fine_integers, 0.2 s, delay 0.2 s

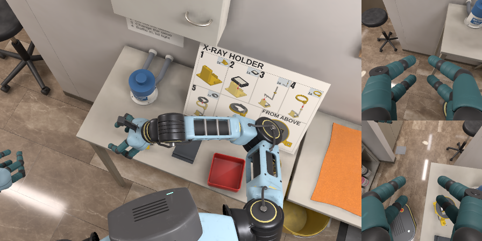R 392 74 252, 28 64 -71, 91 -40 0, 49, tips 18 -32 131, 19 33 131, -19 33 132, -19 -33 131. L 411 400 196, 72 -26 -64, -34 -94 0, 18, tips 19 17 131, 19 -17 131, -19 -17 131, -19 17 131. Base. Camera 1 -20 1252, 38 -8 -92, -20 -98 0
39163,7433,25243,-21600,-14077,-8841,4873,1843,-3235,13103,1857,3257,13092,-1857,3303,13157,-1857,-3276,13135,41109,39990,19599,26762,-4678,12533,1771,1857,1722,13131,1857,-1670,13120,-1857,-1699,13115,-1857,1700,13099,0,0,0

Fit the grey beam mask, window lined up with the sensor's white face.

done
